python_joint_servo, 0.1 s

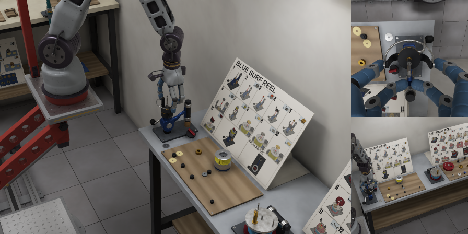R joints 35 23 132 0 26 -125, 571 -229 134, 0 0 -100, 0 100 0, 80, tips 19 -48 146, 18 48 147, -18 10 140, -18 -10 141. Torso joints 481. Base. Camera -119 -1538 1105, 39 72 -58, 88 -47 1
arm.servo_j([0.611, 0.398, 2.300, -0.005, 0.445, -2.177])
arm.gripper.move(0.080)
arm.move_thumb(0.019, -0.048, 0.146)
arm.move_index(0.018, 0.048, 0.147)
arm.move_middle(-0.018, 0.010, 0.140)
arm.move_ring(-0.018, -0.010, 0.141)
torso.move(0.481)
base.move(0.000, 0.000, 0.000)

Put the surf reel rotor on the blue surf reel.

arm.servo_j([0.612, 0.398, 2.301, -0.003, 0.443, -2.180])
arm.gripper.move(0.083)
arm.move_thumb(0.019, -0.050, 0.146)
arm.move_index(0.018, 0.050, 0.146)
arm.move_middle(-0.018, 0.014, 0.140)
arm.move_ring(-0.018, -0.014, 0.141)
